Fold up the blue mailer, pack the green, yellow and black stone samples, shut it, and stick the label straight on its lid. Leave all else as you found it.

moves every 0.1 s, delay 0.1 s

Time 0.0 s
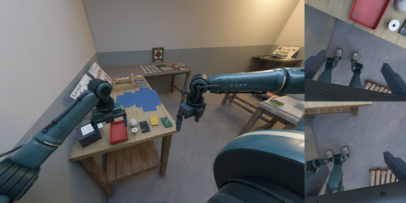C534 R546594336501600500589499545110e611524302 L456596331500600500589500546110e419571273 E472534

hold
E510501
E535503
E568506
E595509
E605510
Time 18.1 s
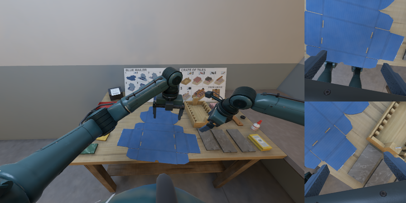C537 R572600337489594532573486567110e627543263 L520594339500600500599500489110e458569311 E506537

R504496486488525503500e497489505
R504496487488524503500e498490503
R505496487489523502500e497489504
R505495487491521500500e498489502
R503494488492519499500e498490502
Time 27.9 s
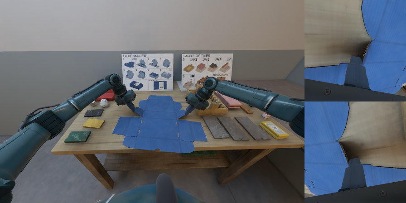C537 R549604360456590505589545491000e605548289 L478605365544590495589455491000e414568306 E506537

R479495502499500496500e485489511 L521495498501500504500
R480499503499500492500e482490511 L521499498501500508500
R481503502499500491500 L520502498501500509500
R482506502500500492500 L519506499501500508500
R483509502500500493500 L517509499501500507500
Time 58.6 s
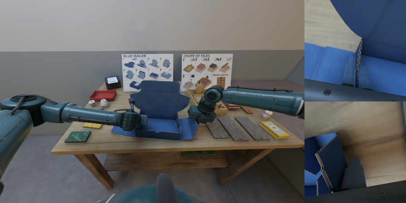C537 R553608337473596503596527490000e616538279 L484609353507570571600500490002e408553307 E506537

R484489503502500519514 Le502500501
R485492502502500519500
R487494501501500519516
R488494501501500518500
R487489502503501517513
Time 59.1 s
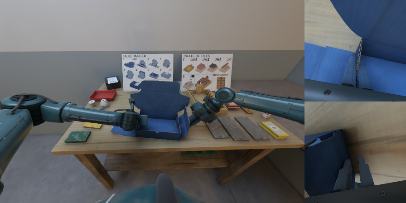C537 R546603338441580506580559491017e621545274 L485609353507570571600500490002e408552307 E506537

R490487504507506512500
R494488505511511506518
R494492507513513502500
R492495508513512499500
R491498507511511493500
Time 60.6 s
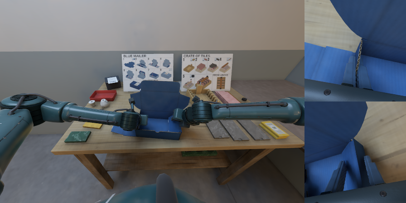C537 R534604346487579561597523490037e606536288 L485609353507570571600500490002e409552308 E506537

R504508504504501482490
R505504502502501486500
R505501501500500491490
R507500501499500496475
R508499500
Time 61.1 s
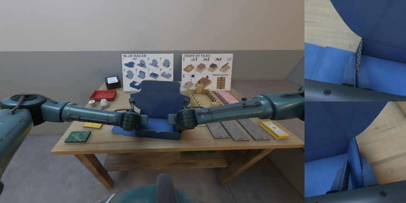C537 R535606346505576565600502490022e600535293 L485609353507570571600500490002e409552308 E506537

R507500500
R504500501
hold
hold
hold
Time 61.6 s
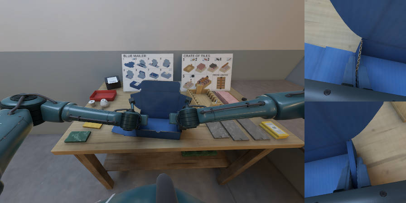C537 R537605346506576564599501490009e601535292 L485609353507570571599500490002e409552308 E506537

R501504500499501499506
R501508500
R501512500
R501517500
R501521500499501499506e495508504
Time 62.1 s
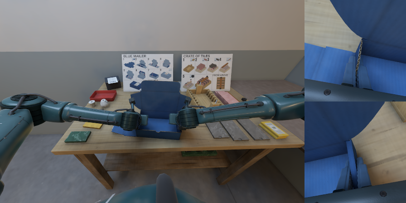C537 R537606347506576565600500490009e600536293 L485609353507570571599500490002e409552308 E506537

R501523500
R501520500
R501518500
R501519500
R501519500
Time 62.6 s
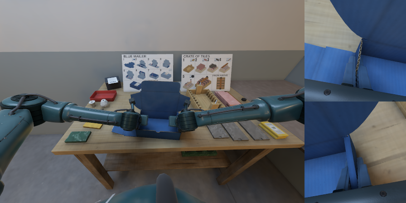C537 R537610347506577564599500490010e600538294 L485609354507570571599500490002e409552308 E506537

R501519500
hold
hold
hold
R501512501500501499490 L500502500500500500524
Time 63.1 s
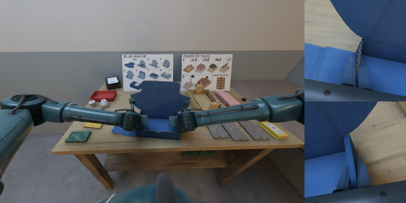C537 R537610347506577564599500490009e600538294 L485609354507570571599500490002e409552308 E506537

R501506501 L500499500
R501505501 L499494495
L499487488
L499477478
L497471472499500500474
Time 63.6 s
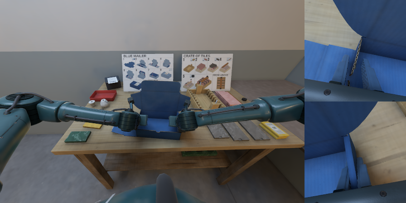C537 R537610346506577563599500490009e600538293 L484603347507570571599500490026e407550307 E506537

L491473475495500501500
L484479483490500501500
L479488492486500502500e481482488
Re496502502 L477494499484499502500e482484487
L477497503483499502500
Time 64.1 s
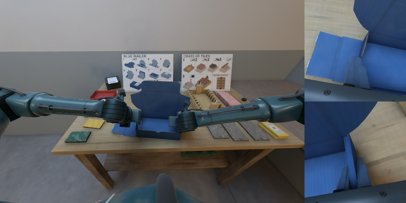C537 R537610346506577563599500490009e600537293 L475593339505582556599500490000e398541302 E506537

L476498503482500502500
L475501504482500501500
L473507506483500501500
L471513508483500502500
L469519510483500502500
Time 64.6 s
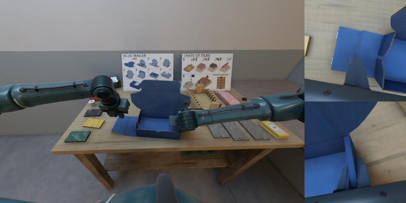C537 R537609346506577563599500490009e600537293 L461595342503597526599500489000e392540296 E506537

L469522511483500502500
L470522511484500502500e503504502
L477518509488500502500e503502503
L485512506493500501500
L493506503497500501500
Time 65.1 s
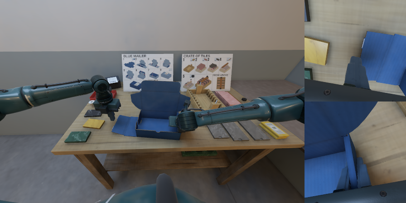C537 R537610346506577563599500490009e600537293 L447605346501600501599500489000e392543296 E506537

L498502501
hold
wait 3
L500501501
L500501502
hold
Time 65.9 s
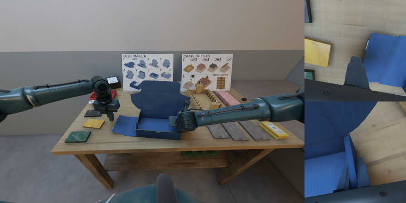C537 R537610346506577563599500490009e600537293 L447605347500600500599500489000e392543296 E506537

hold
hold
L501506499499499500500
L502511497499499499500
L502515498499500498500
